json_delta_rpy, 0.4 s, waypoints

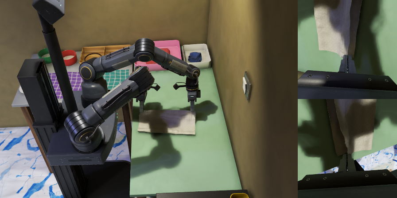R 307 139 59, -6 -29 -96, -10 -95 29, 2. L 588 128 59, 2 -29 -96, 9 95 -29, 2. Base. Camera 435 -1176 1368, -5 73 -68, 100 1 -6

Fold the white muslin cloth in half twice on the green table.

{"right": {"position": {"x": 0.3, "y": 0.2, "z": -2.3}, "rotation": {"roll": 0.0, "pitch": -0.1, "yaw": 0.0}, "grip": 0.05}, "left": {"position": {"x": 0.8, "y": 1.4, "z": -2.1}, "rotation": {"roll": 0.0, "pitch": -0.1, "yaw": 0.0}, "grip": 0.00}}
